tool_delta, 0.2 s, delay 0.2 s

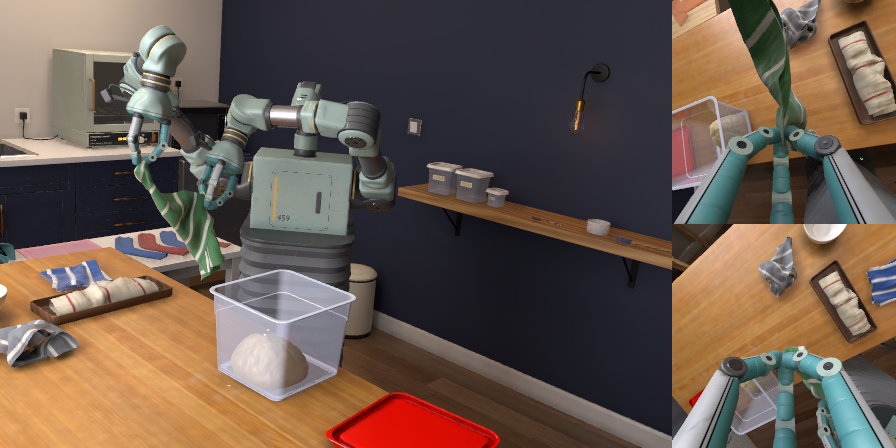R -396 270 1436, -15 98 -15, 28 19 94, 0, tips 0 -9 145, 4 1 143, -6 6 144. L -268 380 1556, -27 85 -46, -86 0 51, 1, tips 0 8 149, 5 -6 147, -5 -7 148. Base. Camera 1579, 2 25 97, 100 -9 0

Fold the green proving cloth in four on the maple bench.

R501503509499499462500t500511494i491496494m511491492 L496500486499493501509t500482490i483513488m517515487
